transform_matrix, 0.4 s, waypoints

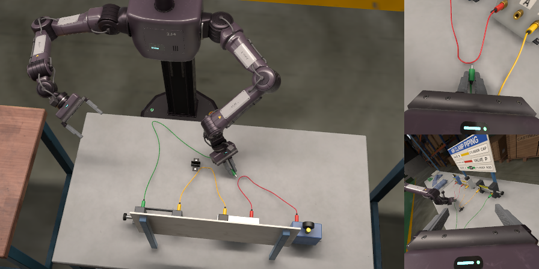R 508 -248 323, 45 81 -39, 73 -58 -36, 110. L 531 321 27, 49 45 -75, 68 -74 0, 13. Base. Camera 1311 287 1954, -44 -5 -90, -10 99 -1
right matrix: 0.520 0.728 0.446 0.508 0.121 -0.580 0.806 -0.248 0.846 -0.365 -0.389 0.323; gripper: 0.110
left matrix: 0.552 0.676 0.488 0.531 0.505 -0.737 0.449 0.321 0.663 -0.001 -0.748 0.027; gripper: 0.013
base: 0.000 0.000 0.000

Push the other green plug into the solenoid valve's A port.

right matrix: 0.520 0.728 0.446 0.507 0.120 -0.580 0.806 -0.247 0.846 -0.365 -0.389 0.324
left matrix: 0.551 0.678 0.487 0.483 0.507 -0.735 0.449 0.371 0.663 -0.001 -0.749 0.076; gripper: 0.000
